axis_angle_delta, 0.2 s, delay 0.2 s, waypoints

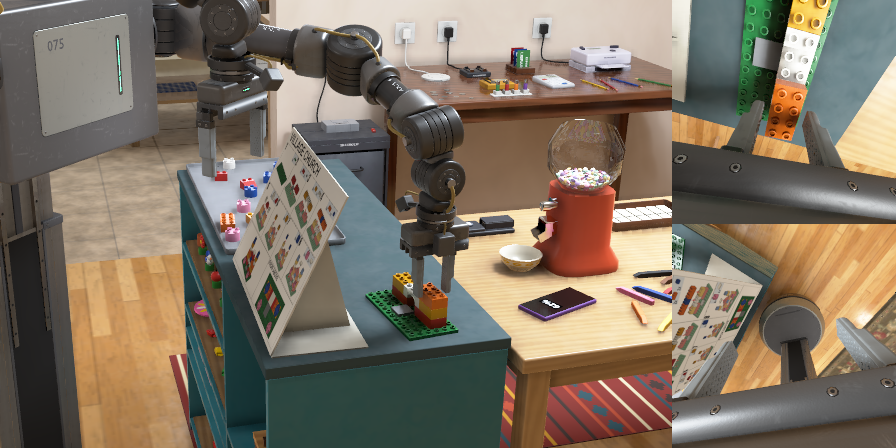R 455 -38 363, 0 0 -100, 0 -100 0, 110. L 642 286 73, 0 1 -100, 61 79 1, 44. Base. Camera 1295 -1184 803, -47 81 -36, 86 51 2

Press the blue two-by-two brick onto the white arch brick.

right position: 0.0 0.0 -0.1
left position: -2.5 1.9 3.1; rotation: 0.03 0.34 -0.94 0.3
base: 0.0 0.0 0.0
